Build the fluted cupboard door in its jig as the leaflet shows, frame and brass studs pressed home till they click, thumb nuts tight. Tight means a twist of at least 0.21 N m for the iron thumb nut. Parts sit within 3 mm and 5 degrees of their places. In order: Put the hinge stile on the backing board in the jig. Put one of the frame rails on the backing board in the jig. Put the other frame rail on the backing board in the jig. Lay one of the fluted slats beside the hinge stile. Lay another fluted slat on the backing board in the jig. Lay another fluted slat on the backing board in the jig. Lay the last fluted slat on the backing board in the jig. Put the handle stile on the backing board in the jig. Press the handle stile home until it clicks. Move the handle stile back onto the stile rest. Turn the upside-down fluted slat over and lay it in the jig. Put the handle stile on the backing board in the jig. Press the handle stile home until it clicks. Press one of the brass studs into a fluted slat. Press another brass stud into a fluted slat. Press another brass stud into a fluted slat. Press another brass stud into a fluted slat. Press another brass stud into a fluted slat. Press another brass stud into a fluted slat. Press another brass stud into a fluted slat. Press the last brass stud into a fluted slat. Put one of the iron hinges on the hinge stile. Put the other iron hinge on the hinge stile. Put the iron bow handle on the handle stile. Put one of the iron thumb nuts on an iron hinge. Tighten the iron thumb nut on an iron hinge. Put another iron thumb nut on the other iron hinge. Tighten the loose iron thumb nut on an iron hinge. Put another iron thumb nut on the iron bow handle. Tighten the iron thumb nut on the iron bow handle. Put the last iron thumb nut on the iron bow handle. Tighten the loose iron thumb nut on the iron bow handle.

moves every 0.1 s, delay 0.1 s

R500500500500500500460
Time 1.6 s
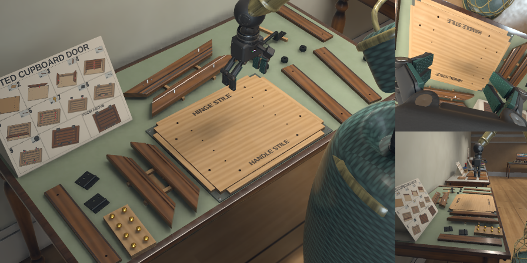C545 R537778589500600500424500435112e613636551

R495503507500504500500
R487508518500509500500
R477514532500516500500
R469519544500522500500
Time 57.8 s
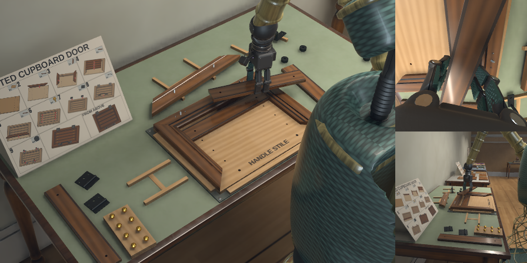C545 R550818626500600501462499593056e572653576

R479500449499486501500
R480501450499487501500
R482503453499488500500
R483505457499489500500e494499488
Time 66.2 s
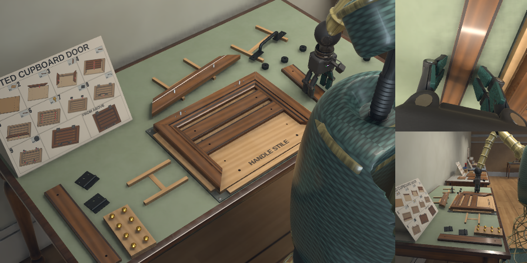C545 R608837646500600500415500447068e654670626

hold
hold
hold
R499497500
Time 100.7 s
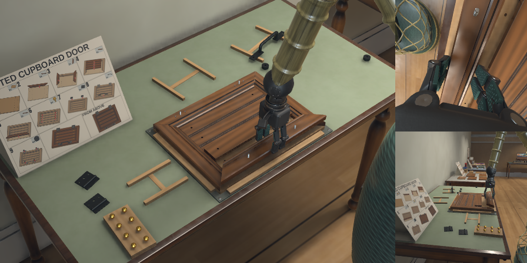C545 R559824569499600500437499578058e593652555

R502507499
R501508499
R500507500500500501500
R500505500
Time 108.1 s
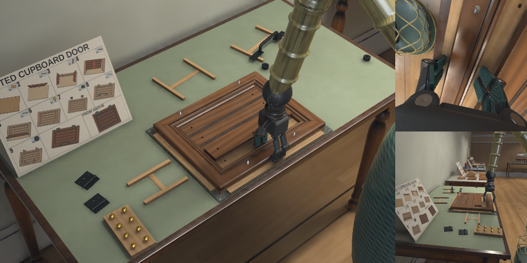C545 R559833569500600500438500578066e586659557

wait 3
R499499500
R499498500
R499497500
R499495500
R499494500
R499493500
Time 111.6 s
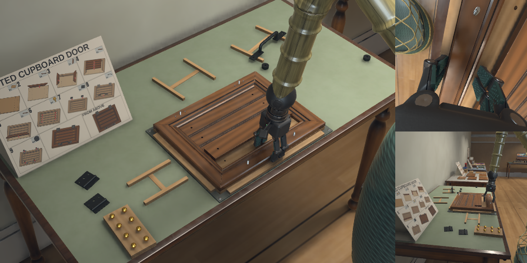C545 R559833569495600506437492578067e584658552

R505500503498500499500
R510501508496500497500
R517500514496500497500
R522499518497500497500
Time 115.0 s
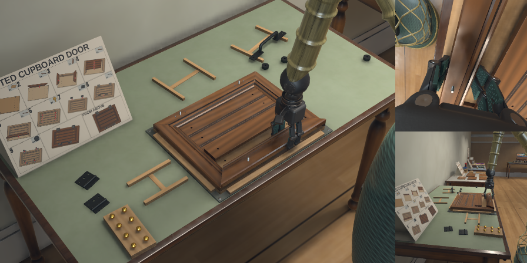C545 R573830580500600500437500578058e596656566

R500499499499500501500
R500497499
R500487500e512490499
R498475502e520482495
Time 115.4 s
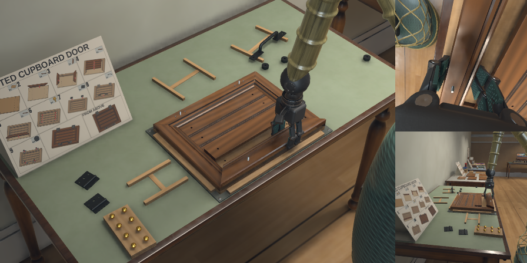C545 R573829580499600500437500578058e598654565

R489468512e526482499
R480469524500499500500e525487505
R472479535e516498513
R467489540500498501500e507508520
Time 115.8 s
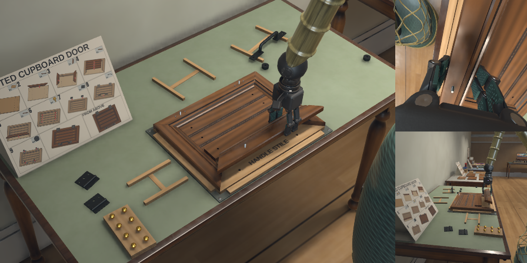C545 R567817587500600500436500577058e607648566

R465495541e500514523
R465498540500499501500e496517523
R466499540500498501500e495519522
R466499540e494520522
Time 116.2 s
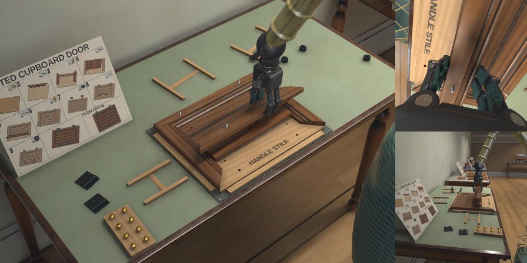C545 R552815605500600499434500576058e605656576

R466499541500498502500e494521522
R466499540e493522522
R466499540500498501500e492524522
R466499540e491525520
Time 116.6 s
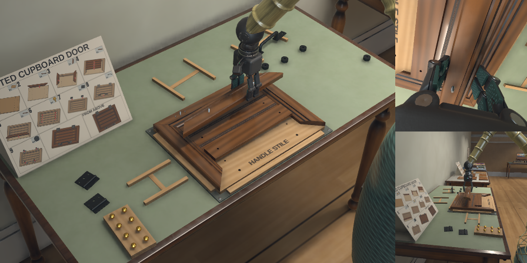C545 R537815624499600499432500574058e602666585

R466499540501498501500e490527520
R467499540e490529519
R467499540500498502500e489531519
R466500540500498502500e487534518
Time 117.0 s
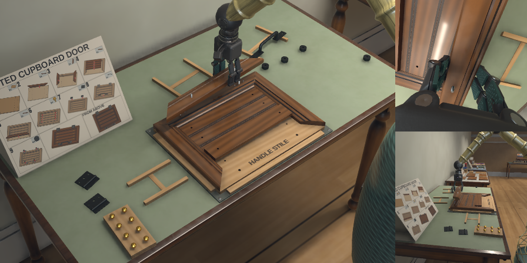C545 R523815642500600500430500572058e597679594

R466504540e484538517
R468510537501499501500e483543517
R473518531501498501500
R479524524
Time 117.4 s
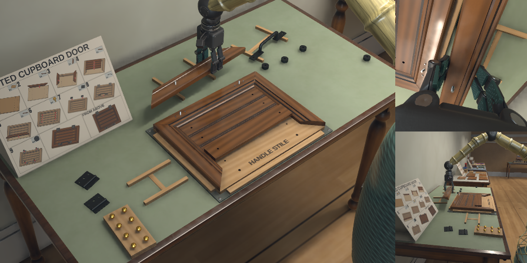C545 R509818659499600499429500570058e589697600

R488524513
R495520504
R498513499
R499507498
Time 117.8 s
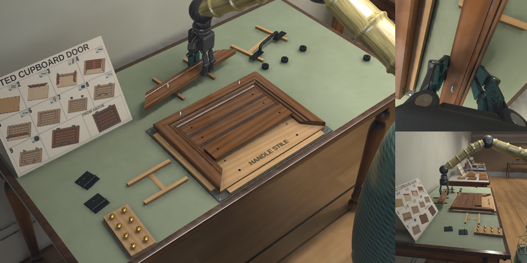C545 R504828665499600500428499570058e586707602

R500504499
R501503499
hold
hold
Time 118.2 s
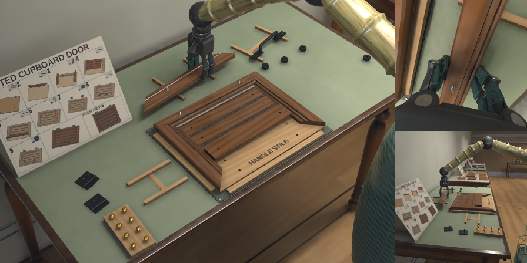C545 R504830665499600500428499570058e585708602

hold
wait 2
R500497500
hold
R500498499
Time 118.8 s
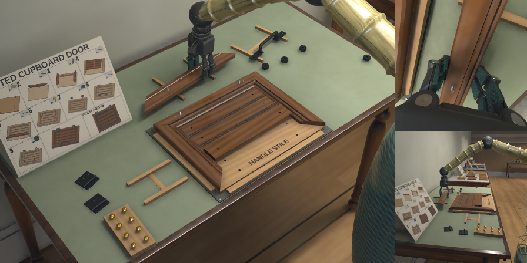C545 R504830665499600500428499570058e585708602

hold
hold
R499502499499499500500
R499505498
R499507498499500500500
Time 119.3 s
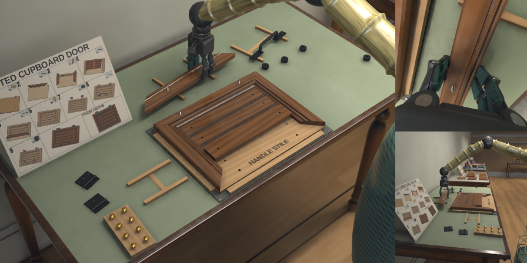C545 R504831664499600500428500569058e585709603

R500506499499500500500
R500505499
R500504499
R500502499
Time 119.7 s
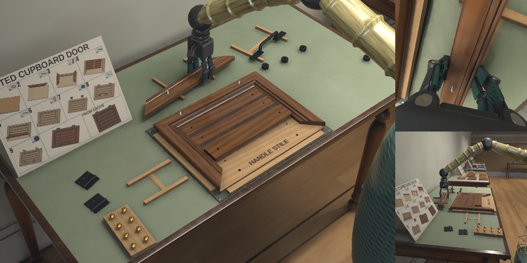C545 R504834664500600499428500569058e584711603

R500501499
hold
R500500500500500500511
hold
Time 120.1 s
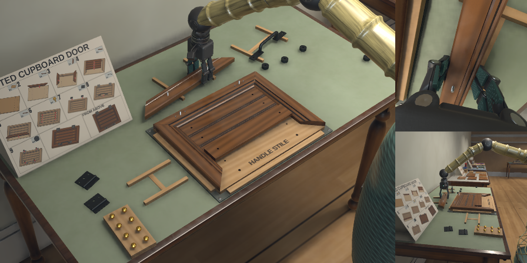C545 R504835664500600499428500569059e584712603

hold
hold
R500498499
R500488499
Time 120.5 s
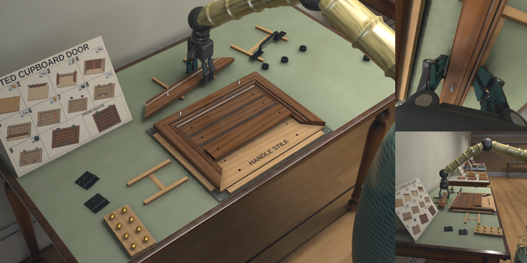C545 R504835664500600499428500569069e584712603

R502477497
R508471485500501500500e511468495
R515472471
R521479461500502500500
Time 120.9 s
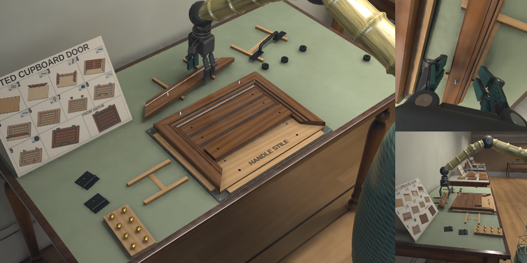C545 R506826660499600499428500570069e588699600

R523487456
R524492456500502499500
R524495455499502499500e509466481
R524496455499502499500e509470482
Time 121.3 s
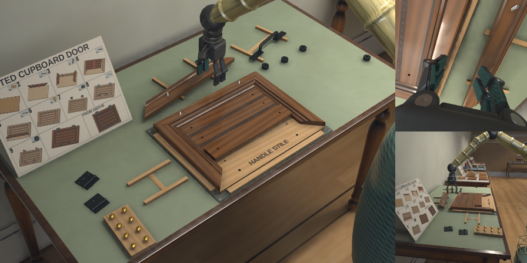C545 R516820641499600500430499571069e592681591

R524496455500502500500e508471480
R524495455500502500500
R524495455499502499500
R524496455499502499500
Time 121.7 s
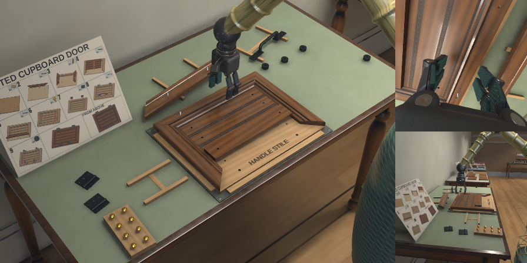C545 R526819621499600500432499574069e595668581

R524496455499503499500
R524496455e505478477
R523496456499502500500e506480479
R522497460499502500500e504483479
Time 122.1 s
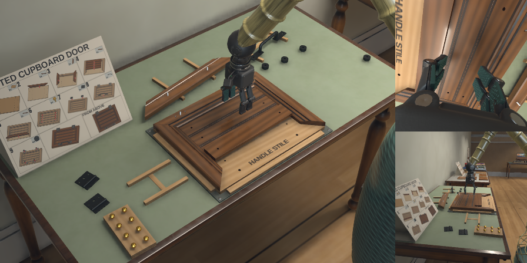C545 R537817602499600500435499576069e596658570

R519498465e502486481
R513501474500501499500e500492487
R508503484e499497493
R504506493
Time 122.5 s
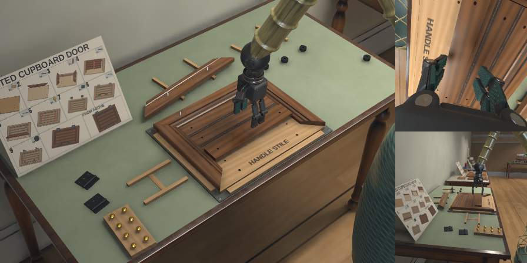C545 R544817588499600500436499577069e596654564

R501506498
R500505500
R499503500
R500502500
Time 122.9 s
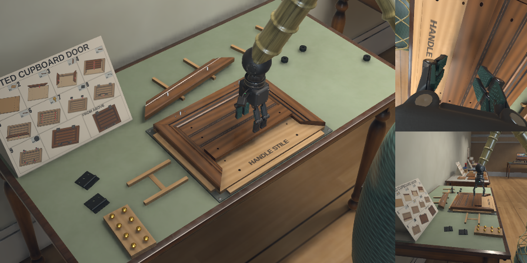C545 R544819587499600500436500577069e595655564

hold
hold
hold
R500507499
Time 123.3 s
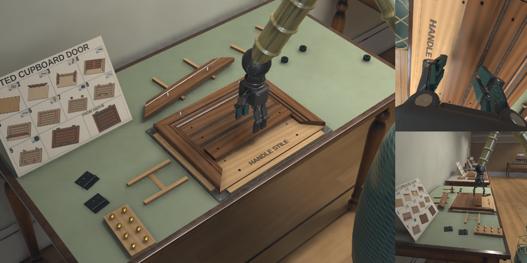C545 R544820587499600500436500577069e595656564

R500516499
R500520500
R499519500
R500514500
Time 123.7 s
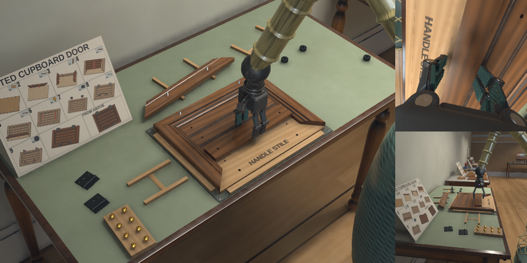C545 R544828587500600500436500577069e590661566

R500508500500500500475
R500503500
hold
hold
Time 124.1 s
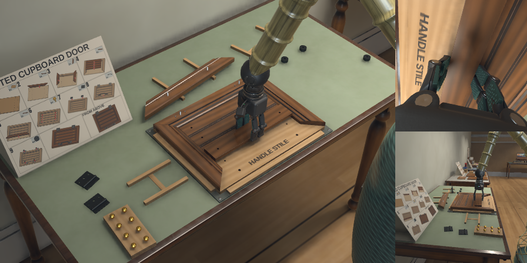C545 R544830587500600500436500577056e589662567

R500498499
R500488500
R502477502500502500500
R509471510500512500500
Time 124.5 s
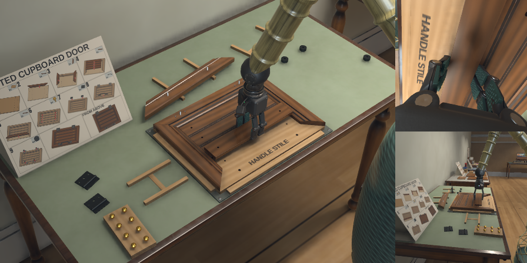C545 R544825588500600500437500578056e592659565

R517473520500522500500e522481498
R521481528500528500500e519487502
R522490529500529500500e512493502
R522495529500530500500e507497503
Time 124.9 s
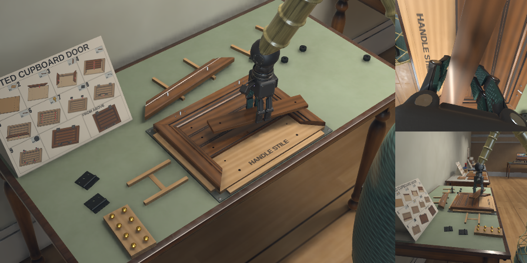C545 R553817598499600499472500596056e600653566

R522497529501530500500e504499503
R523499529501530499500
R524500529500530499500
R523500529500530500500
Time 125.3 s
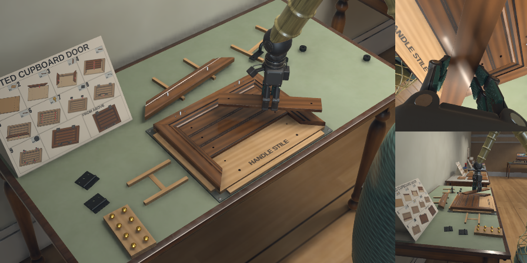C545 R563816611499600499518501598056e601653568

R522500529501530500500
R523501529501530500500
R522502527500529499500
R519504524500525499500
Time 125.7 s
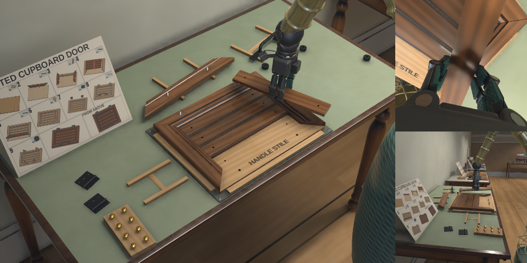C545 R573817624499600500560501580056e601655571

R516506520501520500500e489509502
R511508514501514500500e486510500
R507509508501509500500e486511500
R504509504500505500500e489509501
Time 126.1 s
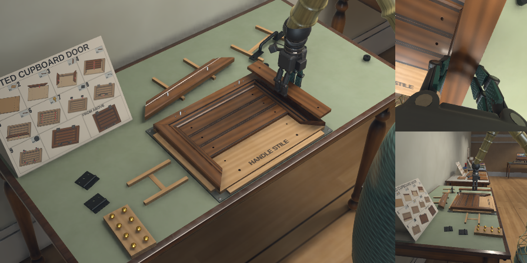C545 R579821630499600500577501564056e596659572

R501507501e495506503
R500505499e498504503
R500503499e499502501
Re500501501
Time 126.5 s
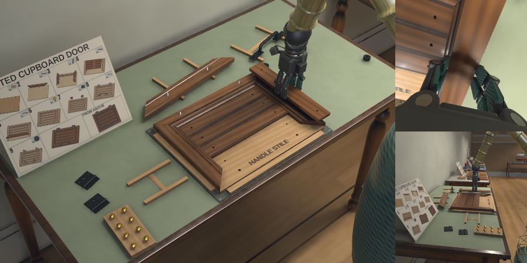C545 R579823631499600500578501563056e595661573

hold
hold
R499502500
R499505500
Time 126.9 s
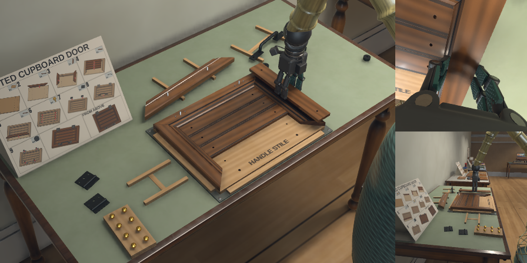C545 R579824631499600500578501563056e595662573

R499507500
R500506500
R500505500
R500504500
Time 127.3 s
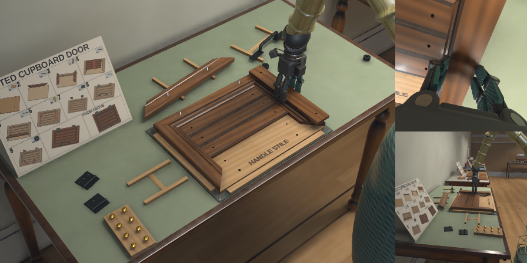C545 R579827631499600500578501563056e594664575

hold
R500501499
R500500499
R500500500500500500510
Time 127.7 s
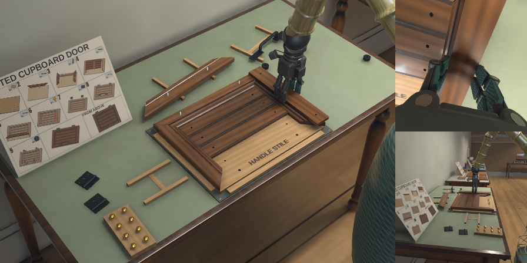C545 R579828631499600500578501563056e594664576

R500500500500500500509
hold
hold
R500497500
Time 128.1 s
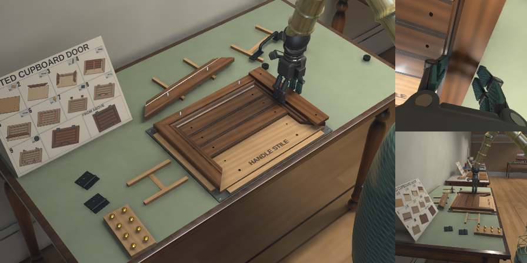C545 R579828631499600500578501563065e594664576

R500488500
R501479500498500502469
R505477502494500507500e535483513
R509481506489500514500e552486532
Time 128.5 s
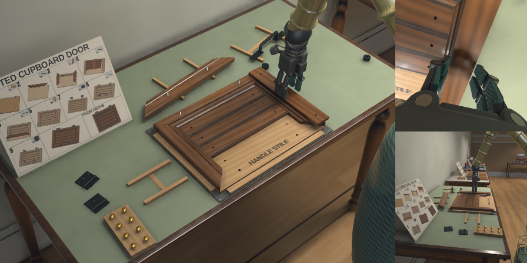C545 R579820631494600496578507563034e601659576

R512489510485500517500e557495543
R512496510485500518500e554505545
R511499508485500519500e554512546
R511500507485500519500
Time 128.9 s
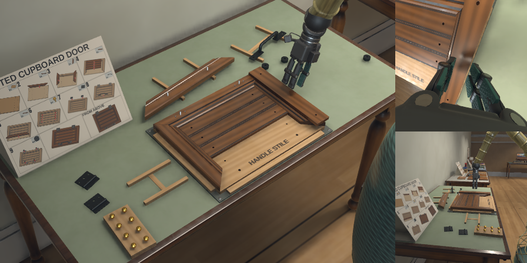C545 R584817635469592476571540558034e624660594

R511502508485500518500
R511504508484500518500
R509505507485500519500
R508506506485500519500
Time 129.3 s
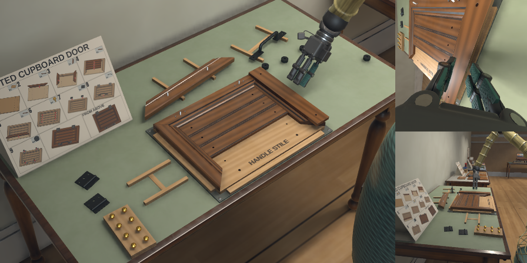C545 R589819639446572457556569546034e650672613

R507507505485500518500
R506508505485500518500
R505510503485500518500
R504511502485501518500
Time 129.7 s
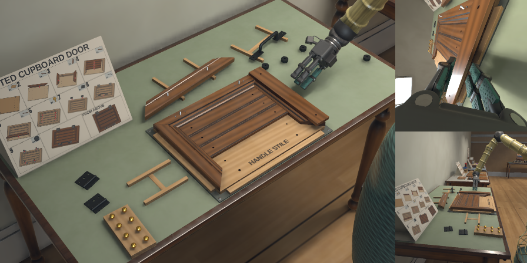C545 R591822641430544444534590528034e669692627

R501511501487501517500
R499511500489500514500
R498509499491500510500
R497506498494501507500
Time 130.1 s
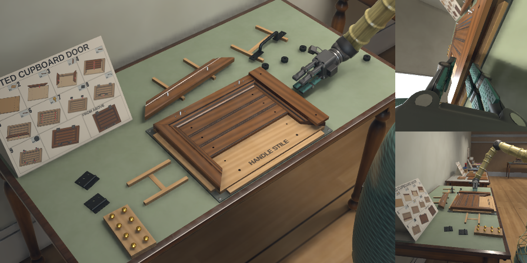C545 R592827642423518438514598512034e677712635

R498502497497501504500
hold
R500500499
hold
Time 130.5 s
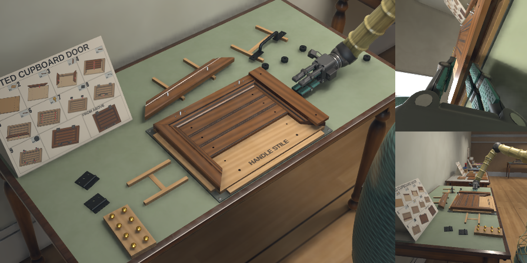C545 R591828641422514438510599509034e678715635

hold
hold
R494500495
R489502491
R487502489
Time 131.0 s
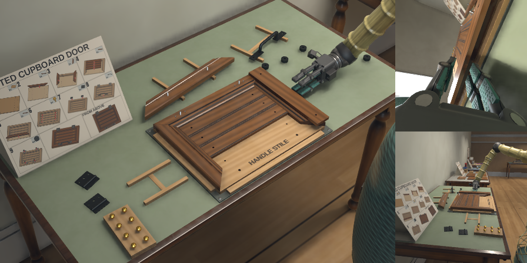C545 R590828640422514438510599509034e677715636

R487501489
R491501491
R495501494
hold
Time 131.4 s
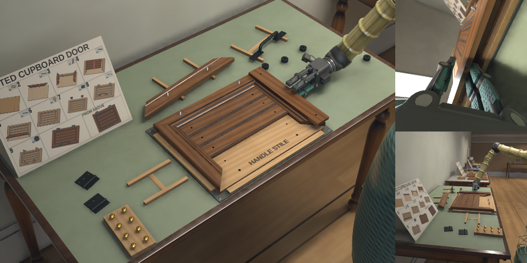C545 R585829636422514438510599509034e675715636

R499500499
R499500499500500500466
hold
R500499500
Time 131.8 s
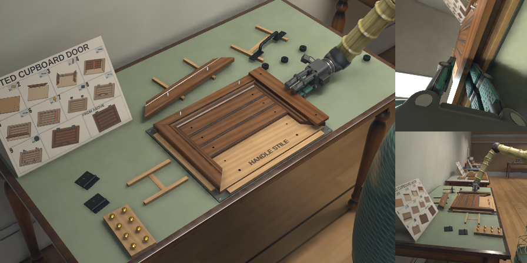C545 R585829636422514438510599509030e675716636

hold
hold
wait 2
R500497499
R500494499
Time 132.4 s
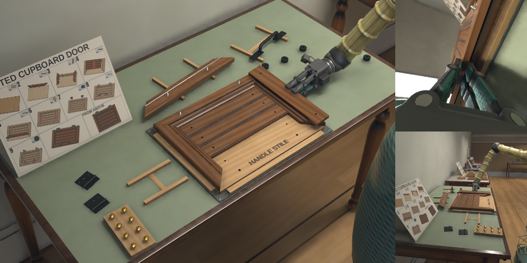C545 R585829636422514438510599509012e675715636

R499490499
R500488499
R500487499
R500489499
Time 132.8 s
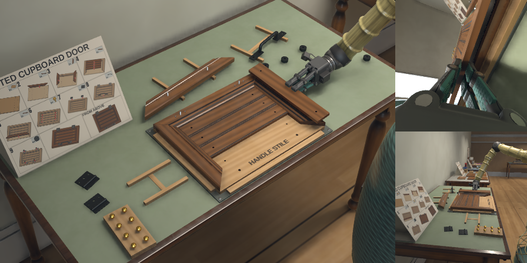C545 R585825636422514439511599509012e676712635

R499492499500499501500
hold
R500499500
hold
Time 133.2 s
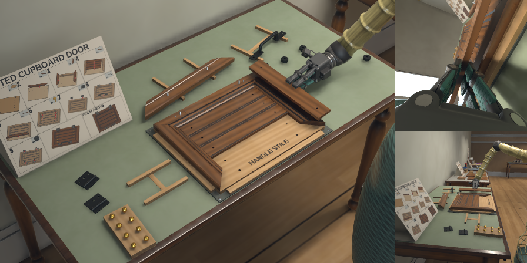C545 R585823636423514438510599509012e676711634

hold
hold
R499491499503500502500
R500483499506499505500
